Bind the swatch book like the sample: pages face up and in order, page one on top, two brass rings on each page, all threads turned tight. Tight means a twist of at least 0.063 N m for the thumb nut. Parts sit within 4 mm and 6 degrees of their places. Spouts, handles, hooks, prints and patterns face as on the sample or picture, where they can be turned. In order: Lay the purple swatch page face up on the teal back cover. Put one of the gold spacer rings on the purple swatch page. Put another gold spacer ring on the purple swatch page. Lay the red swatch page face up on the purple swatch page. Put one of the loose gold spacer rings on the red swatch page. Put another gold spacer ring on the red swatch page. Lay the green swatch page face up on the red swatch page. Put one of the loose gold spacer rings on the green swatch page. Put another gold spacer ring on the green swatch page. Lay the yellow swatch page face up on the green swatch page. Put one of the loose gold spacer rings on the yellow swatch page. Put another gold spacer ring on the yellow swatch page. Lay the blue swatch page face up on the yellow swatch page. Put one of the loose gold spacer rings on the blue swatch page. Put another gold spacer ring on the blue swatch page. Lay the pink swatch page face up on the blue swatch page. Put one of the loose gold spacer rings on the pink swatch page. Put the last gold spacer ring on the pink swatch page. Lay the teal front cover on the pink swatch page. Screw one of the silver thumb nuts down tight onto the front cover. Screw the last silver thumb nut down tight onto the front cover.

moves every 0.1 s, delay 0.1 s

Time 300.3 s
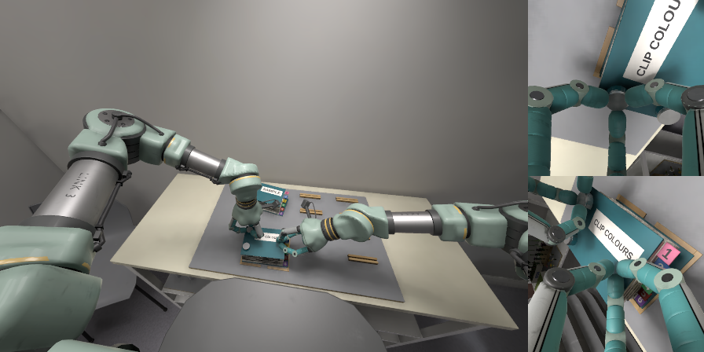C542 R514636319424564511563577491004t500489647i509504646m491505646e618569287 L487638330500600499568500427018t500518632i514492632m485493632e425546327

Lt500492494i497507497m505504497
L499499499500503500500t500493495i498506498m504503498
R499502497m499503502 Lt500492494i497506497
L500500499500504500500i497506497m505504497
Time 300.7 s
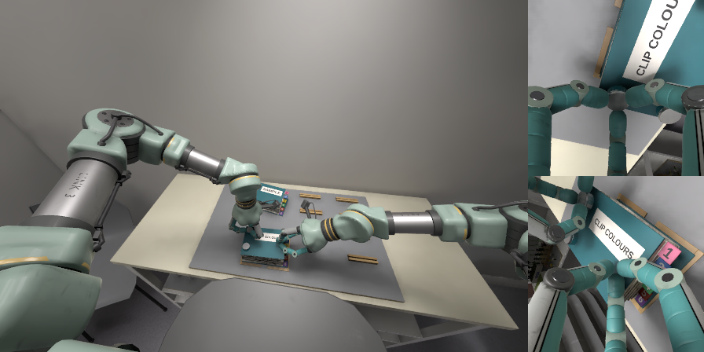C542 R514636318424564511563577491004t500489647i509504647m492505646e618569287 L487638330500600499566499425018t500518632i514492632m485494632e425546327

Ri500504501 L500500499500505500500
Rm498504502 L499499499500507499500
L499499499500508500500
Ri500505501
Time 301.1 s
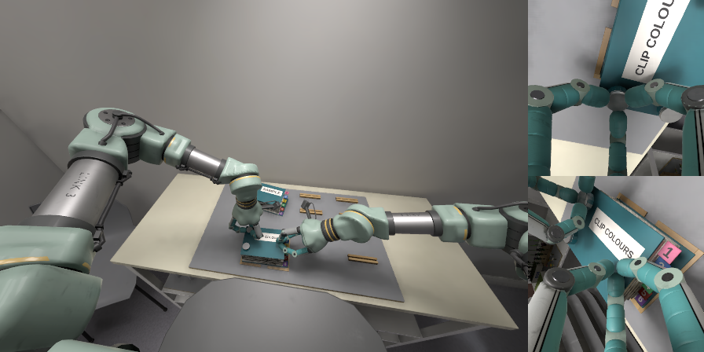C542 R514636318424564511563577491003t500489647i510504647m493504646e618569287 L487638330500600499563500422018t500518632i514493632m485494632e425546327

Rm497505502
Lm507502497
Ri499505501
Ri499506501m496505502
hold
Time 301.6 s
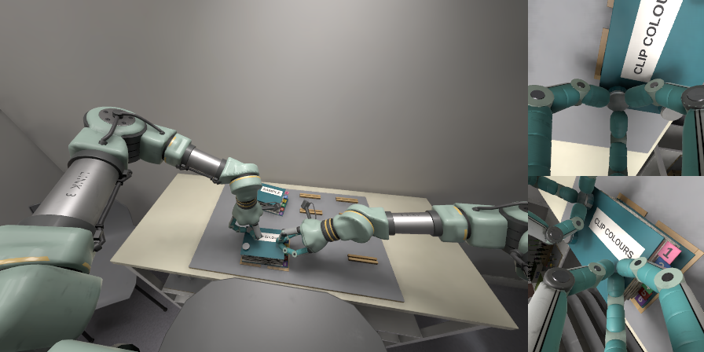C542 R514636318424564511563577492004t500489647i509504647m492504646e618569287 L487638330499600499559500419018t500518632i514493632m484494632e425546327

Rm496506502 Lt500494496i497504498m506502498
Lt500498498i499501499m502501499
Rm496506502 L499498499t500501500i501500500m499500500
Ri500506501 Lt500502500i502499500m498499500
Ri500506501 Lt500504500i503498500m497498500
Lt500505500i504497500m496497500
R499501498 Li505497500m496496500
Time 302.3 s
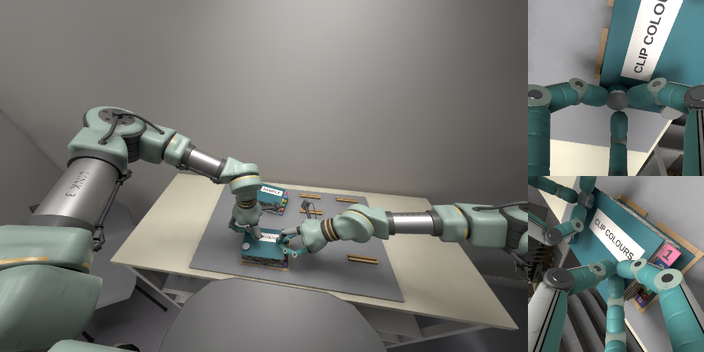C542 R514636318424564511563577491004t500489647i508505646m491505646e618569287 L487638330499600499558500419023t500521632i516492632m482493632e425545327

R499496498 L500495499t500502500i504497500m498496500
R501489498 L499489499
R508479497 L496478499
R517469496t500496500i506505501m493505501 L489466499i500499500
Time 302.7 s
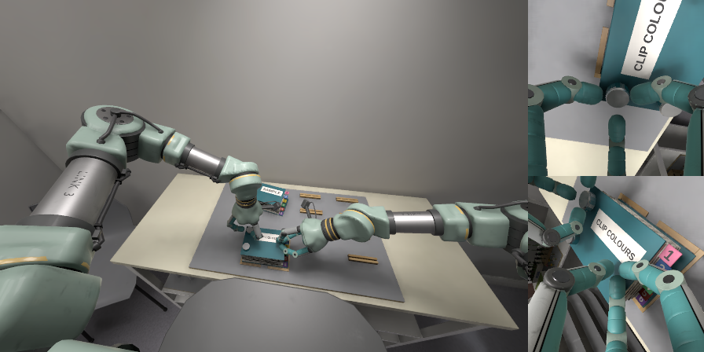C542 R514635318424564511564577491008t500489647i508509647m489509648e618569287 L487636330500600499558500419031t500524632i521489632m480489632e425545326

R531463493t500487500i512503500m490504499 L476459499
R543461491t500480500i518506499m484506498 L462455500
R550461490t500481500i517506499m486506499 L452456500
R550463490 L450458500
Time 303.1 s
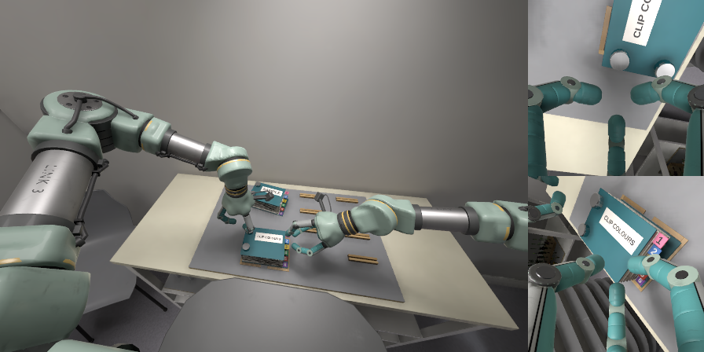C542 R522626317424564511564577491028t500478647i518512647m481513647e625563280 L481626330500600499558500419031t500524632i520488632m480489632e418537323

R541469492 L458466499
R530478494 L469475499
R518487496i501500500 L482486499
L491493500
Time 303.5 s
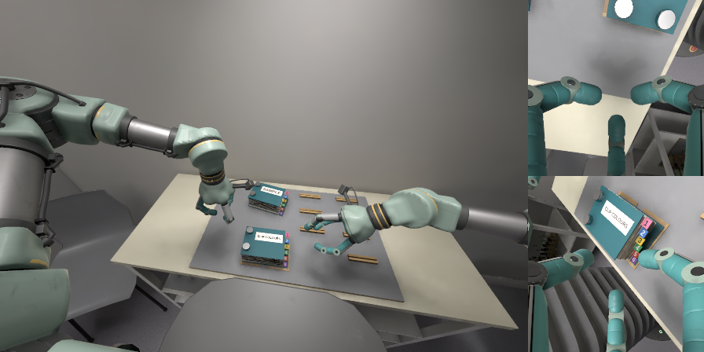C542 R537616315424564511564577491051t500466647i529517646m471517647e635559267 L468615331500600500558500419031t500524632i520488632m480489632e404530315

L496497500500500500500
hold
hold
hold
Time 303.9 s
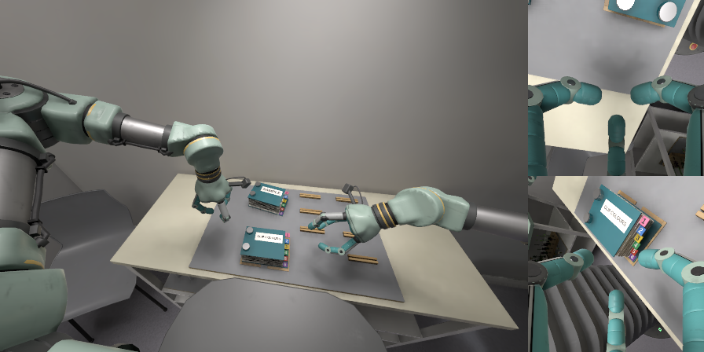C542 R539615315424564511563577491051t500466647i529517646m471517647e636559264 L465613331500600499558499419031t500524632i520488632m480489632e402529313

hold
hold
L500499499
hold
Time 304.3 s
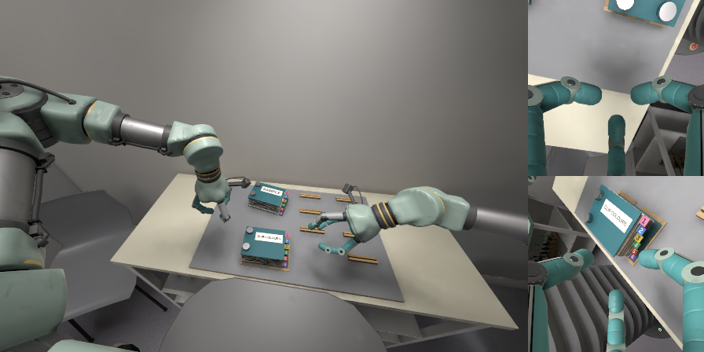C542 R539615315424564511564577491051t500466647i529517646m471517647e636559264 L465613331500600499558500419031t500524632i520488632m480489632e402529313

hold
hold
hold
hold
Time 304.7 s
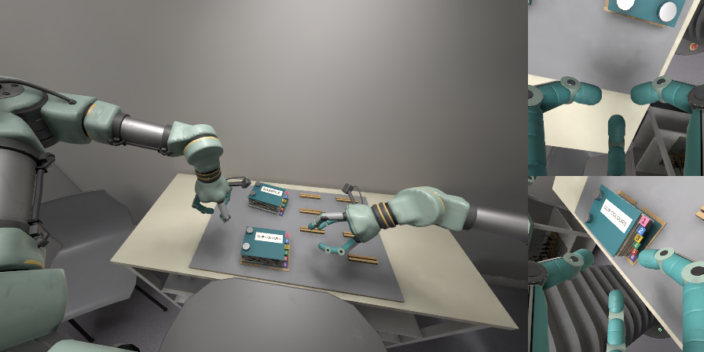C542 R539615315424564511564577491051t500466647i529517646m471517647e636559264 L465613331500600499558500419031t500524632i520488632m480489632e402529313

done
